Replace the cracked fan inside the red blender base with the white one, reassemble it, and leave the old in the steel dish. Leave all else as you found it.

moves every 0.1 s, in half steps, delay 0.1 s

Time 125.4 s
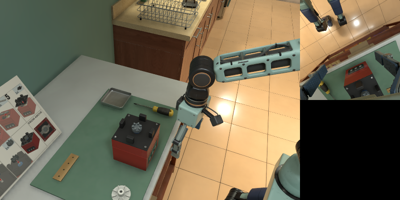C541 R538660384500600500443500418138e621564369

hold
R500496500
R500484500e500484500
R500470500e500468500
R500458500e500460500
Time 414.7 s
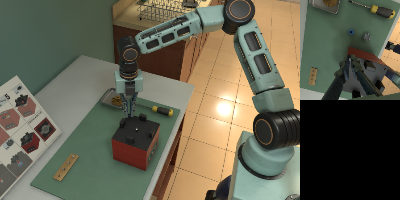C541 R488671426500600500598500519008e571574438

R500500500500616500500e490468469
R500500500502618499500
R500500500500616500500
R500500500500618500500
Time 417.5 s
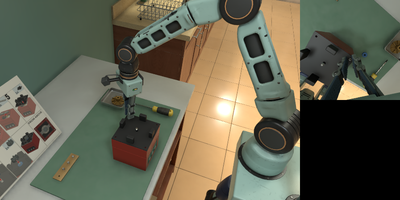C541 R488671426500600500442500581016e558552404

R500500500500382500500e513512534
R500500500500382500500
R500500500500384500500
R499500498500384500500e512514536
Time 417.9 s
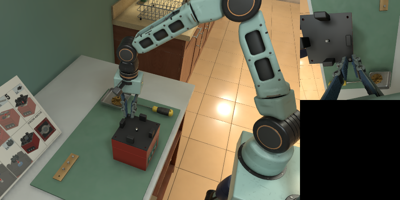C541 R488671426500600500401500516016e561554410

R500500500500384500500
R501502502500384500500
R500502500500384500500e515522537
R500500500500382500500
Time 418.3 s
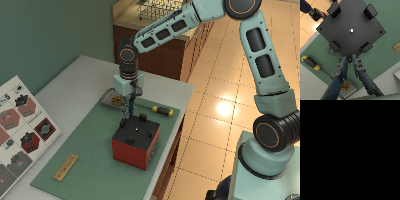C541 R488671426500600500432500426016e564557417

R500500500500382500500
R499500498500384500500e513526538
R500500500500384500500
R501500502500384500500e513530538
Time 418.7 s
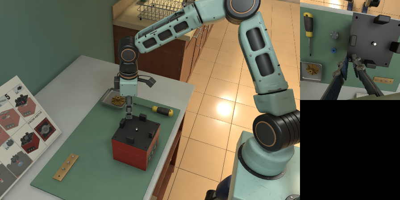C541 R488671426500600500505500400016e567562426

R500500500500384500500
R500500500500384500500e509534535
R500500500500382500500
R500502500501384502500e509536533
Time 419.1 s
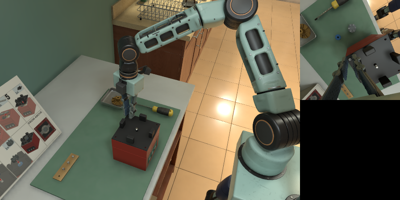C541 R488671426500600500586500450016e569569434

R499502498501384502500
R500500500500382500500e506538528
R500500500500382500500
R500500500500384500500e504540526
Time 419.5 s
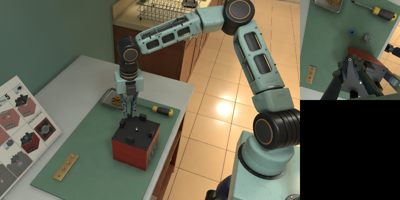C541 R488671426500600500593500536016e571577441

R500500500500382500500
R498502501500384500500
R500500500501400502484e502530516
R500500500500480500500
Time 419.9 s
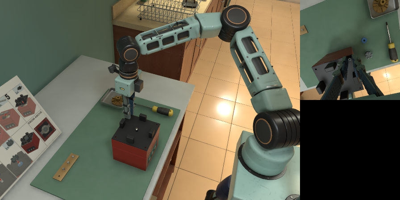C541 R488671426500600500532500595016e572585445

R500500500500570500500
R499500498500610500500e497468482
R500500500500618500500
R500500500500616500500e495464476
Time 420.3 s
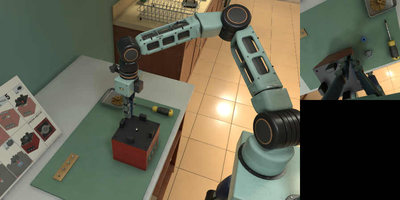C541 R488671426500600500557500582008e572583444

R500500500502618499500
R500500500500618500500e492464473
R500500500500618500500
R500500500499616498500
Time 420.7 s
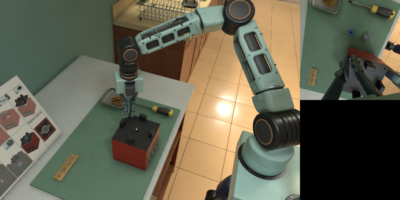C541 R488671426500600500600500508007e571575439

R500500500499616498500e490468468
R500500500500618500500
R500500500500618500500e491468465
R500500500499616498500
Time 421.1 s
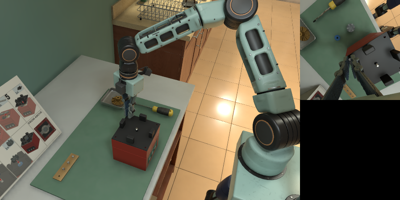C541 R488671426500600500569500427007e569567431

R502500499499618498500e486472465
R502500499502618499500
R502500499502616499500
R502500499500616500500e487480466
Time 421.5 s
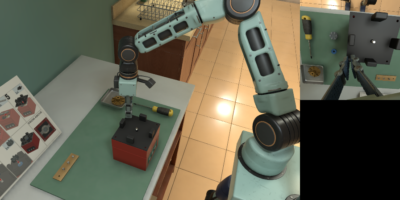C541 R488671426500600500487500401007e566561423

R502500499499616498500
R502500499499616498500
R502500499500616500500e487484466
R502500499500618500500
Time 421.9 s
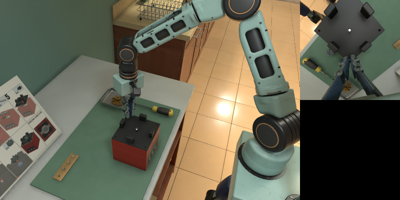C541 R488671426500600500415500448007e563556415

R499500498500618500500
R499500498499616498500e486490469
R499500498499616498500
R500500500500616500500
